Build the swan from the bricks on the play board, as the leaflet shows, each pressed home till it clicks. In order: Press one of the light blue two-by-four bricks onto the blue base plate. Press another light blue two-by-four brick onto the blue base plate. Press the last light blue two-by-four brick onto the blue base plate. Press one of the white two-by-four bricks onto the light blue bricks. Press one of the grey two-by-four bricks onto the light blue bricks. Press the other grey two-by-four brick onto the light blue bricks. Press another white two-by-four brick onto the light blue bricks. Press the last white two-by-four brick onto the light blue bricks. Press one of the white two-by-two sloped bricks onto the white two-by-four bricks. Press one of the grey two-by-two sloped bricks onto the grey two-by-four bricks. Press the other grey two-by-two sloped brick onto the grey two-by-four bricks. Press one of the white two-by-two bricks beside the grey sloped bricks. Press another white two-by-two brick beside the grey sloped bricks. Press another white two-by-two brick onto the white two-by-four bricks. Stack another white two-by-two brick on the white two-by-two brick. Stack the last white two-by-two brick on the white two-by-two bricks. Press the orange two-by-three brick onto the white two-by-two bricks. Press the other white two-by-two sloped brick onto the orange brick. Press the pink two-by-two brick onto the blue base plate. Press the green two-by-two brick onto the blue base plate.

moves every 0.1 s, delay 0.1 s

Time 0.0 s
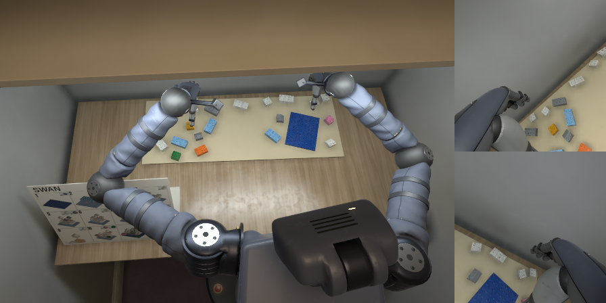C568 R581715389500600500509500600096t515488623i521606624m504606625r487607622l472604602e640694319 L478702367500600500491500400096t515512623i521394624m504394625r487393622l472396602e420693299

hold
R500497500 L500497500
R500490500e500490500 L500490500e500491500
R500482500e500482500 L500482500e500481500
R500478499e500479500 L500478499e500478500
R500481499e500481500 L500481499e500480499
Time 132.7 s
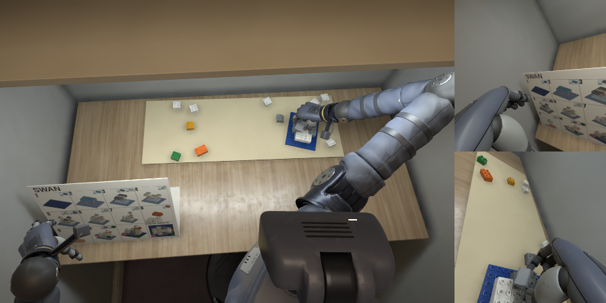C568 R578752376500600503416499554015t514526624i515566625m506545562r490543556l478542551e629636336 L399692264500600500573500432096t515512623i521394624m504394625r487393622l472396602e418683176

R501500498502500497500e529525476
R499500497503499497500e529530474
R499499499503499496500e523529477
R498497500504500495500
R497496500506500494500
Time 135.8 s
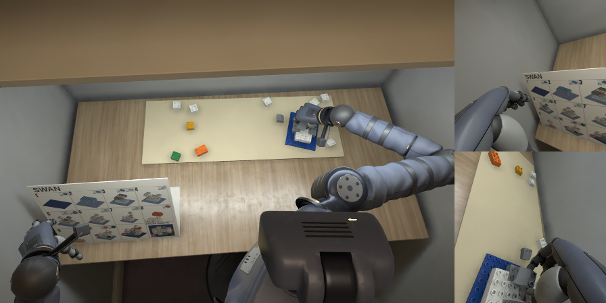C568 R581750376516598515414506550015t514526624i515566625m506545562r490543556l478542551e650676307 L399692264500600500573500432096t515512623i521394624m504394625r487393622l472396602e418683177

R524502501493486504500
R522505500493487505500
R517507500493489505500
R511509500494492505500
R505508501496496504500
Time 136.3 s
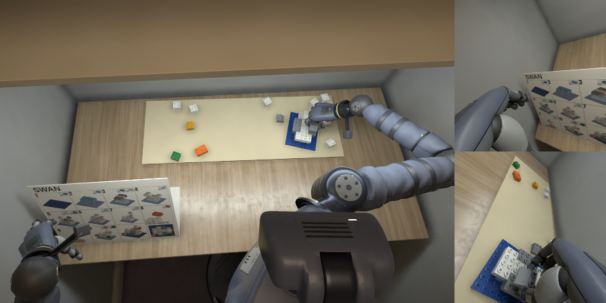C568 R593752375505600505404504528015t514526624i515566625m506545562r490543556l478542551e651675305 L399692264500600500573500432096t515512623i521394624m504394625r487393622l472396602e418684177

R502506501497499503500
R500503500
hold
R500500500
hold
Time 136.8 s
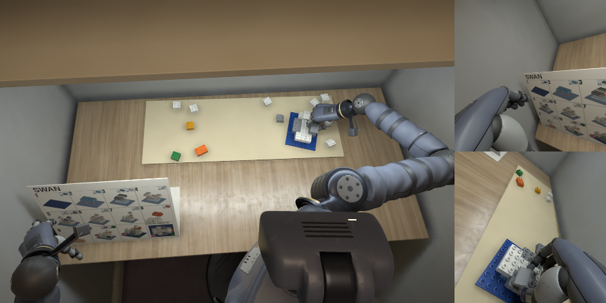C568 R594755375500600500403500524015t514526624i515566625m506545562r490543556l478542551e650678307 L399692264500600500573500432096t515512623i521394624m504394625r487393622l472396602e418684177

hold
R500503499
R499505498500501499500
R499505499
R500505500
R500504500
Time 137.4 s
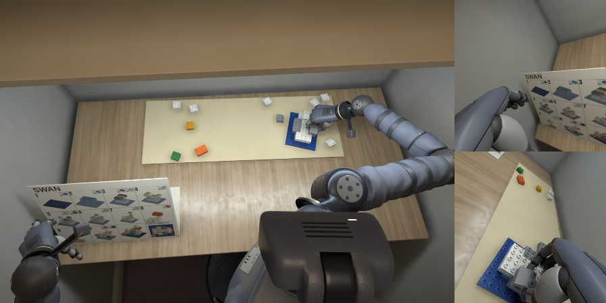C568 R594757375501600500403501525015t514526624i515566625m506545562r490543556l478542551e650678307 L399692264500600500573500432096t515512623i521394624m504394625r487393622l472396602e418684177

R500504500
R500504500
R500504500
R500506499
R500508499
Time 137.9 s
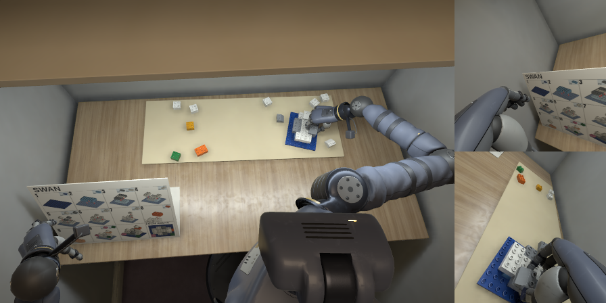C568 R594758375501600501403501525015t514526624i515566625m506545562r490543556l478542551e650679308 L399692264500600500573500432096t515512623i521394624m504394625r487393622l472396602e418684177

R499507500 L500500500
R499505500
hold
hold
R500502500 L500500502
R500500500t502517496i503485496
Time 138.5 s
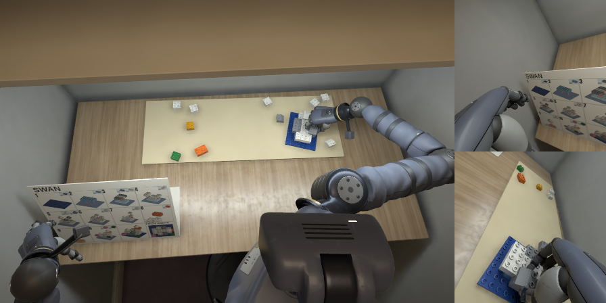C568 R593759375501600501403501525015t514525624i515566625m506545562r490543556l478542551e650679308 L399692263500600500573500432096t515512623i521394624m504394625r487393622l472396602e418683176

R500500500t501506499i501495499
R500500500t500499500i500501500
Rt499498500i499502500
Rt500497500i500503500 L500500501
R501500500t500496500i500504500
Rt500496500i500505500m500499505r500498504l500498503
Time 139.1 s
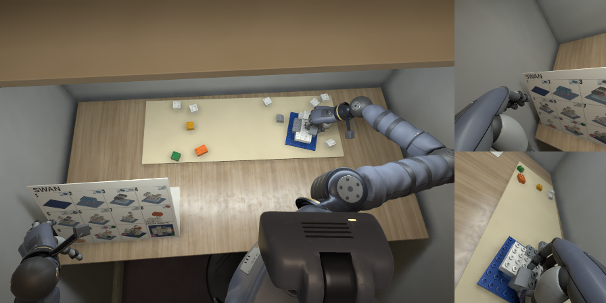C568 R593759375501600500403501525019t514522624i515569625m506545562r490543556l478542551e650679308 L399692264500600500573500432096t515512623i521394624m504394625r487393622l472396602e418684177

Rt501497500i500504500m500499506l501497505
Rt501499500i500503500m500500507r500498507l500499503
Rm500500506r500500504l501499505
Rm500500505r500500504
Rl501499504
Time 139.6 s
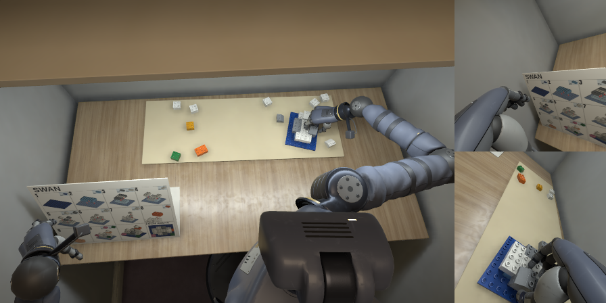C568 R594759375501600500403501525026t515519624i515574625m506544571r490541562l478540556e650679308 L399692264500600500573500432096t515512623i521394624m504394625r487393622l472396602e418684177

R500498500m500500502r500500502l500500502
R500490500
R500481500r500499501
R499471500r500499501
R498464501500501500500t500497500i500503500 L500500499
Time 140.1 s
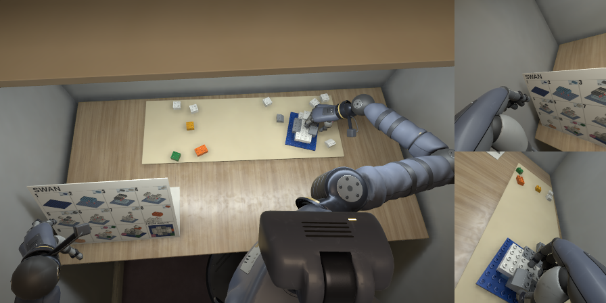C568 R594755375501600500403501525026t515519624i515575625m506544574r490541565l479539560e650677307 L399692264500600500573500432096t515512623i521394624m504394625r487393622l472396602e418684177

R495460503501507500500
R492459504503515499500e504485486
R488462506504522499500
R483468509504526498500
R477478513503526498500e497477512
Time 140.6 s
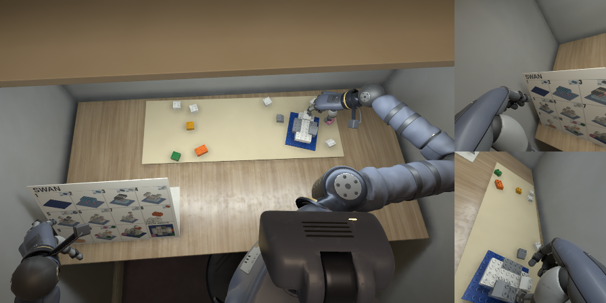C568 R590734377503600504410501544030t515516624i515578625m506544574r490540566l479539560e652669301 L399692264500600500573500432096t515512623i521394624m504394625r487393622l472396602e418683176

R472486516503525498500e495491522
R470495518503526497500e492504532
R470503519503527497500e488509541
R471512519504527497500e482511548
R473519518504528496500
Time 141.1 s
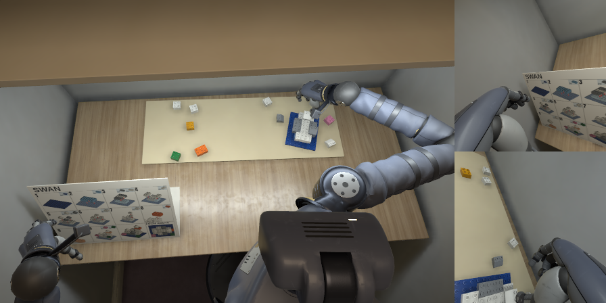C568 R576728386511599506441502581030t515516624i515578625m506544574r490540566l479539560e648665315 L399692264500600500573500432096t515512623i521394624m504394625r487393622l472396602e418683176

R477526515503528496500
R481531512502528496500
R486536508501528495500
R491538506501527495500
R494538504501519496500
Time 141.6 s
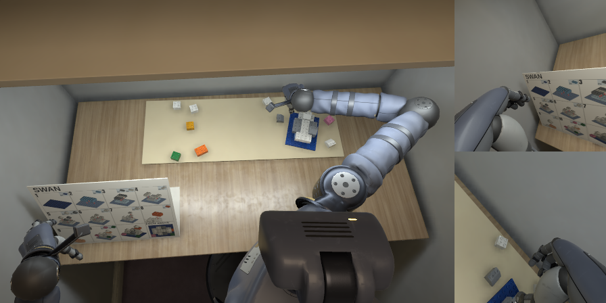C568 R565742393521598501489501599030t515516624i515578625m506544574r490540566l479539560e631669344 L399692264500600500573500432096t515512623i521394624m504394625r487393622l472396602e418683176

R496537502501509498500
R499531501
R500523500
R500513500
hold
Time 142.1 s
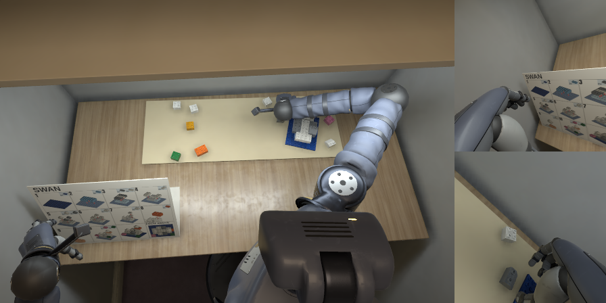C568 R564760395525597498507500600030t515516624i515578625m506544574r490540566l479539560e618673355 L399692264500600500573500432096t515512623i521394624m504394625r487393622l472396602e418683176

hold
hold
hold
hold
R499507500
R499514501t500505500i500496500
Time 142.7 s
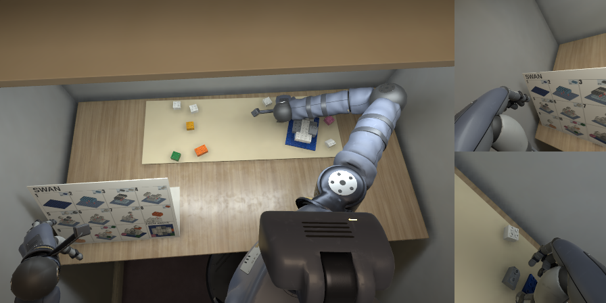C568 R563762395525597498507500600030t515516624i515578625m506544574r490540566l479539560e618673355 L399692264500600500573500432096t515512623i521394624m504394625r487393622l472396602e418683176

R499516501t500506500i500495500
R499515501i500495500
R500512500t500504500i500495500
R501508499t500504500i500495500
Rt500504500i500495500
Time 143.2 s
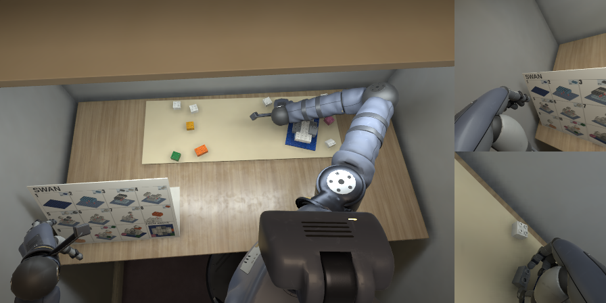C568 R563769395525597498507500600020t515522624i515571625m506544574r490540566l479539560e614675358 L399692264500600500573500432096t515512623i521394624m504394625r487393622l472396602e418683176

R500501500t500504500i500495500
Rt501500500i500499500
Rt501508498i501492498m500500499r500500499l500500499
R500499500t501516496i502485496m500500497r500500497l501500497
R500494500500502500500t502521494i503480494
R500489500500506500500m500500497r500500497l501501497
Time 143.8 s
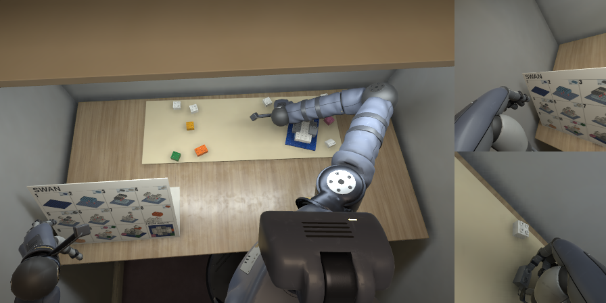C568 R563770395525597498507500600015t515526624i515567625m507544573r490540565l479539558e614675358 L399692264500600500573500432096t515512623i521394624m504394625r487393622l472396602e418683176

R501486500500513500500t502521494i503479493m500500497r500500497
R501485500500519500500m500500497r500500497l500500498
R501484499500524500500m500500497r500500497l500500498
R503484498500528500500e489496507
R506484496500529500500m500500497r500501497l500501498
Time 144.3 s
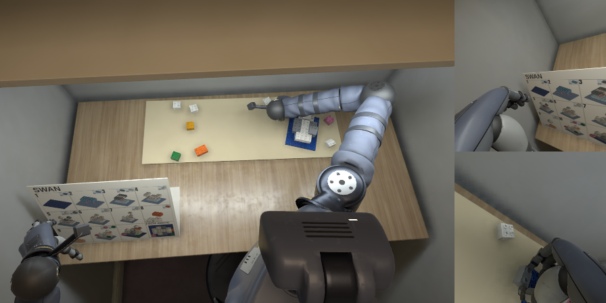C568 R564762395523597492534500594014t515526624i515567625m507544568r490540560l479540554e612675359 L399692264500600500573500432096t515512623i521394624m504394625r487393622l472396602e418683176

R507484495500529500500
R509486493499529499500m500500497l500501498
R511488491499528499500
R512491489500528500500m500501498r499501499l500501499
R513494488500529500500
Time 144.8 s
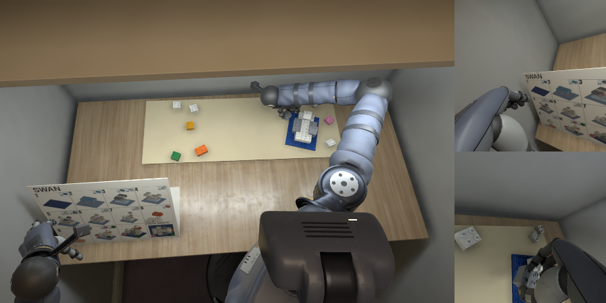C568 R567755391515597481578500562014t515526624i515567625m507544564r490541557l478541552e609674361 L399692264500600500573500432096t515512623i521394624m504394625r487393622l472396602e418683176

R514496488500529500500
R515498488499528500500r500502499
R515500488499528500500
R514501488500528500500
R512502489500525499500
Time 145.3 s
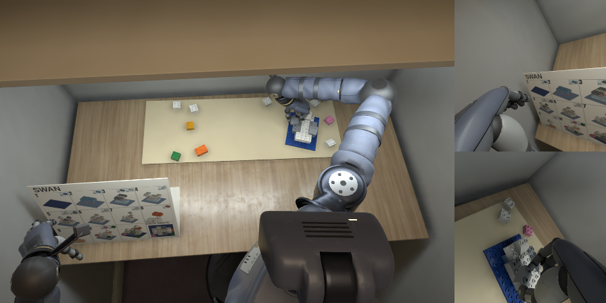C568 R574753384503597475599500513015t515526624i515567625m507545563r490543556l478542551e612673359 L399692264500600500573500432096t515512623i521394624m504394625r487393622l472396602e418683176

R510503491499521500500
R507505494500516500500
R504506497500510500500
R501504499500505500500
hold
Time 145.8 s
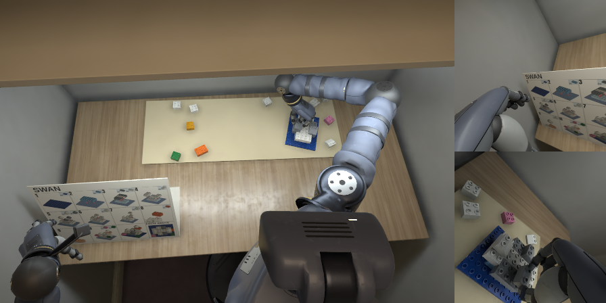C568 R579755379494597476597500477015t515526624i515567625m507545563r490543556l478542551e615673357 L399692264500600500573500432096t515512623i521394624m504394625r487393622l472396602e418683176

hold
hold
R500502499500499500500
R499504499
R499505499500499500500
R500505500
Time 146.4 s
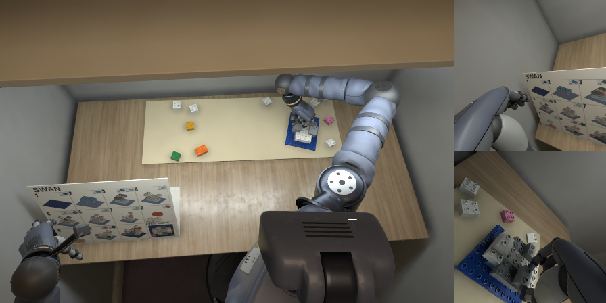C568 R578756379494597476597500476015t515526624i515567625m507545563r490543556l478542551e615674357 L399692264500600500573500432096t515512623i521394624m504394625r487393622l472396602e418683176

R501504500
R501503500
R500504500
R500505499
R501506499
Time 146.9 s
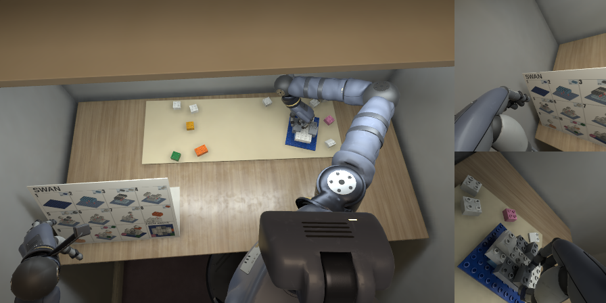C568 R578758379494597476597500477015t515526624i515567625m507545563r490543556l478542551e614674358 L399692264500600500573500432096t515512623i521394624m504394625r487393622l472396602e418683176

R502508499
R502507499
hold
hold
R501502499
R500499500t501516496i503485496
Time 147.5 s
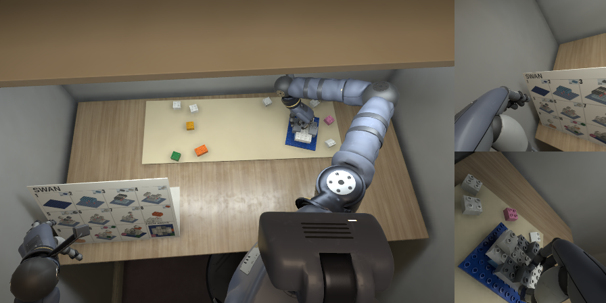C568 R579759379494597477597500477015t515526624i515566625m507545563r490543556l478542551e614674358 L399692263500600500573500432096t515512623i521394624m504394625r487393622l472396602e418683176

R499499500500500500500t500506499i501495499
Rt500499500i500501500
Rt500498500i500502500
Rt500497500i500502500
Rt500496500i500503500
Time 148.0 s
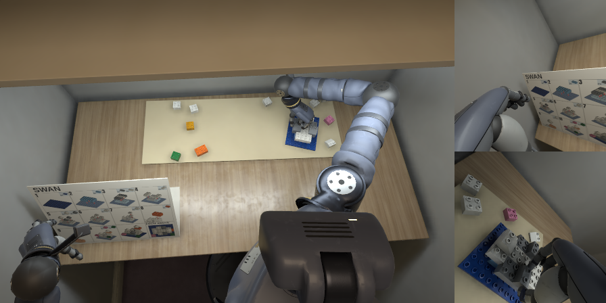C568 R578759379494597477597500477018t515524624i515569625m507545563r490543556l478542551e614674358 L399692264500600500573500432096t515512623i521394624m504394625r487393622l472396602e418683176

Rt500496500i500505500m500499505r500498504l501498502
Rt500497500m500498507r500499503l500499503
Rm500498507r500498506l501498506
Rm500500506r500500504l500499504
Rr500500504l500500503
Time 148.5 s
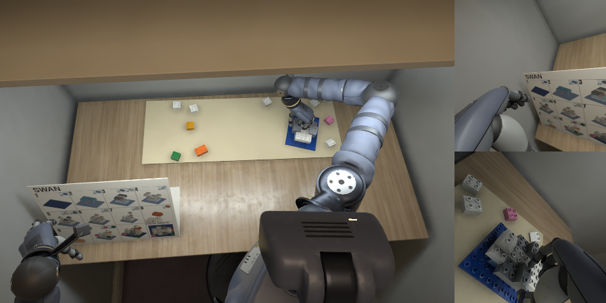C568 R578759379494597476597500477024t515519624i515574625m507543570r490541561l479540556e614674358 L399692264500600500573500432096t515512623i521394624m504394625r487393622l472396602e418683176

Rm499501503r500500502l500500502
R500498500r500500502
R500490500m500500501
R499484502501499500500r500499501l501500501
R492487510506494499500r500499501
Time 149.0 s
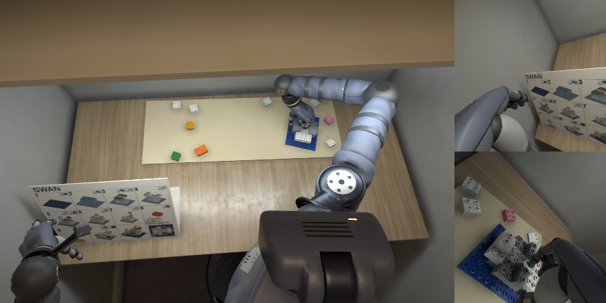C568 R578756379494597477597500477025t515519624i515575625m506543574r490541564l478539559e615674357 L399692264500600500573500432096t515512623i521394624m504394625r487393622l472396602e418683176

R483493519511489498500t500497500i500503500r500499501e488498508
R475497527515485498500
R471499532518482499500t500497500
R471501533519481501500
R471501533520481502500
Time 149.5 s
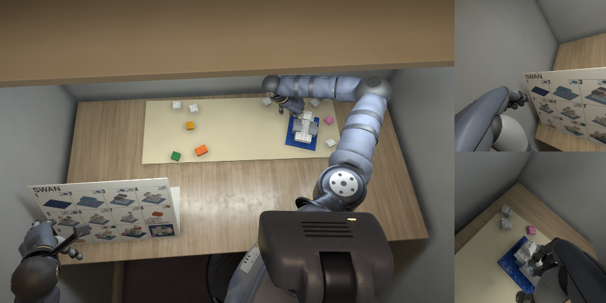C568 R567753393500600501600500502029t515516624i515577625m506543574r490540566l479539559e609674361 L399692264500600500573500432096t515512623i521394624m504394625r487393622l472396602e418683176

R472503534520481503500
R473506533519481505500
R478511528517483506500
R483515521514486505500e494504502
R491517513510489504500
